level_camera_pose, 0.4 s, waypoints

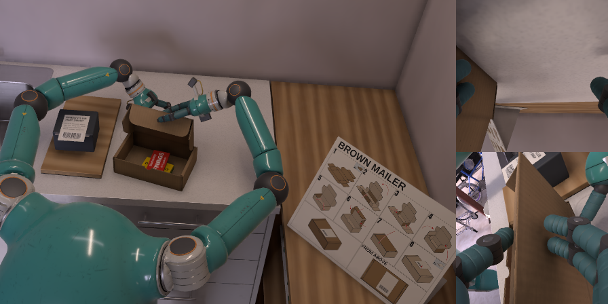R -77 1164 1340, -88 48 1, 25 44 86, 27, tips 0 -24 145, 12 19 145, -12 22 145. L -73 1296 1441, 65 71 -27, 38 0 92, 109, tips 0 64 146, 12 -62 147, -12 -62 147. Base. Camera 2246, 6 69 72, 100 -9 0
R481791585412548501525544586027t500500500i500500500m500500500 L482824610565571473538500592109t500500500i500500500m500500500 B500500500

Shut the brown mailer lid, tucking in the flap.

R479795578421559515528512595040t500495501i500507502m500507502 L482824610565571474538500592109m500499500
